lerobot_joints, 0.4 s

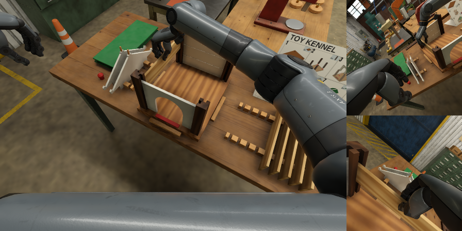R joints 68 20 -56 58 82 -56 -25, 690 50 193, -3 4 -100, 42 91 2, 3, tips 17 36 123, 24 56 124, 6 56 124, -13 54 121. L joints -7 74 28 125 87 -79 3, 477 382 381, 0 0 -100, -91 42 0, 22, tips 17 -27 124, 25 -66 125, 6 -66 124, -14 -66 121. Torso joints 768. Base. Head 0 60. Camera 117 1 686, 50 0 -87, 0 -100 0
{"right_j1.pos": 67.6, "right_j2.pos": 20.3, "right_j3.pos": -55.7, "right_j4.pos": 57.7, "right_j5.pos": 82.4, "right_j6.pos": -56.1, "right_j7.pos": -24.8, "right_grip.pos": 4, "right_thumb_x.pos": 16.8, "right_thumb_y.pos": 35.7, "right_thumb_z.pos": 123.0, "right_index_x.pos": 24.3, "right_index_y.pos": 55.9, "right_index_z.pos": 124.2, "right_middle_x.pos": 5.6, "right_middle_y.pos": 55.5, "right_middle_z.pos": 124.2, "right_ring_x.pos": -13.2, "right_ring_y.pos": 53.6, "right_ring_z.pos": 120.9, "left_j1.pos": -6.9, "left_j2.pos": 74.3, "left_j3.pos": 27.9, "left_j4.pos": 125.5, "left_j5.pos": 86.6, "left_j6.pos": -78.9, "left_j7.pos": 3.4, "left_grip.pos": 23, "left_thumb_x.pos": 16.7, "left_thumb_y.pos": -27.3, "left_thumb_z.pos": 123.7, "left_index_x.pos": 25.3, "left_index_y.pos": -66.3, "left_index_z.pos": 124.6, "left_middle_x.pos": 5.6, "left_middle_y.pos": -65.9, "left_middle_z.pos": 124.4, "left_ring_x.pos": -14.3, "left_ring_y.pos": -66.1, "left_ring_z.pos": 121.1, "t1.pos": 768.4, "forward.pos": 0.0, "left.pos": 0.0, "turn_left.pos": 0.0, "pan.pos": 0.0, "tilt.pos": 60.1}

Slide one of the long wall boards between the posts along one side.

{"right_j1.pos": 64.9, "right_j2.pos": 13.9, "right_j3.pos": -55.9, "right_j4.pos": 46.7, "right_j5.pos": 82.6, "right_j6.pos": -51.3, "right_j7.pos": -33.0, "right_grip.pos": 0, "right_thumb_x.pos": 21.8, "right_thumb_y.pos": 73.7, "right_thumb_z.pos": 103.0, "right_index_x.pos": 22.3, "right_index_y.pos": 29.1, "right_index_z.pos": 109.3, "right_middle_x.pos": 5.6, "right_middle_y.pos": 48.4, "right_middle_z.pos": 121.0, "right_ring_x.pos": -12.3, "right_ring_y.pos": 46.7, "right_ring_z.pos": 117.9, "left_j1.pos": -7.0, "left_j2.pos": 74.3, "left_j3.pos": 28.0, "left_j4.pos": 125.5, "left_j5.pos": 86.6, "left_j6.pos": -78.9, "left_j7.pos": 3.4, "left_grip.pos": 23, "left_thumb_x.pos": 16.8, "left_thumb_y.pos": -27.4, "left_thumb_z.pos": 123.7, "left_index_x.pos": 25.7, "left_index_y.pos": -66.2, "left_index_z.pos": 124.6, "left_middle_x.pos": 5.6, "left_middle_y.pos": -66.0, "left_middle_z.pos": 124.5, "left_ring_x.pos": -14.6, "left_ring_y.pos": -66.2, "left_ring_z.pos": 121.1, "t1.pos": 768.4, "forward.pos": 0.0, "left.pos": 0.0, "turn_left.pos": 0.0, "pan.pos": 0.0, "tilt.pos": 60.1}
